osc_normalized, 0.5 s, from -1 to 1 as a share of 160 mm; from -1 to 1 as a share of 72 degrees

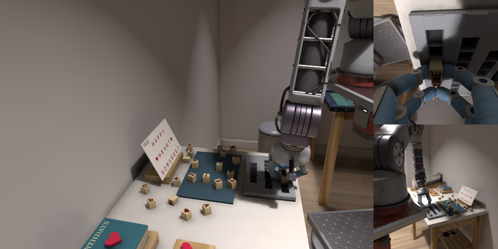R 521 217 43, -12 -48 -87, 96 -27 2, 13, tips 18 -14 146, 18 15 146, -18 6 143, -18 -6 144. Base. Camera 800 862 491, 0 -92 -40, -100 3 -6

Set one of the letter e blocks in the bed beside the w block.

[0.000, 0.000, -0.016, 0.000, 0.000, 0.000, 0.99, 0.000, -0.060, 0.030, 0.000, 0.076, 0.031, 0.000, 0.027, 0.014, 0.000, -0.027, 0.014, 0.000, 0.000, 0.000]
